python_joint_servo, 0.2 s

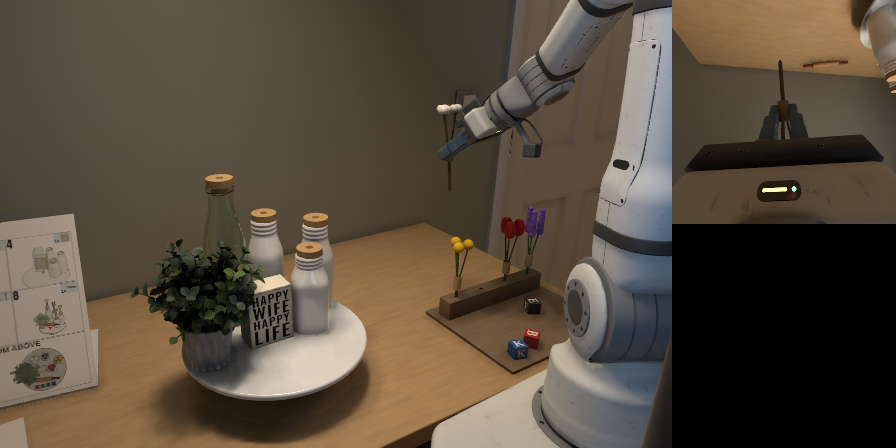R joints 33 -1 127 67 37 -98, 519 -152 347, 73 19 -66, -25 97 0, 15. Torso joints 561. Base. Camera -209 559 591, 79 -49 -37, -53 -85 0
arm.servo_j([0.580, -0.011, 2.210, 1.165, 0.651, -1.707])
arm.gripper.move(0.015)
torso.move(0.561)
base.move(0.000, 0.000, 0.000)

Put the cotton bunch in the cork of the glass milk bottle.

arm.servo_j([0.454, -0.076, 2.180, 1.036, 0.592, -1.466])
arm.gripper.move(0.008)
